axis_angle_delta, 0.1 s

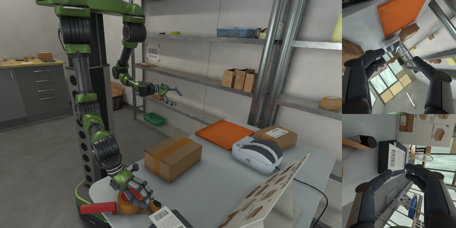R 615 -458 122, 89 -2 -46, 46 -1 89, 26, tips 0 -22 146, 12 21 146, -12 21 146. L 387 267 255, 90 14 -42, 18 75 63, 60, tips 0 39 145, 12 -38 146, -12 -38 147. Base. Camera 900 -872 666, -40 83 -39, 89 45 4

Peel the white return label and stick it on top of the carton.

right position: 1.0 0.8 -3.2; rotation: 0.16 -0.39 0.91 1.1; gripper: 2.5; thumb: 0.0 0.0 0.0; index: 0.0 0.0 0.0; middle: 0.0 0.0 0.0
left position: 0.0 0.0 0.0; gripper: 6.0; thumb: 0.0 0.0 0.0; index: 0.0 -0.1 0.0; middle: 0.0 0.0 0.0
base: 0.0 0.0 0.0
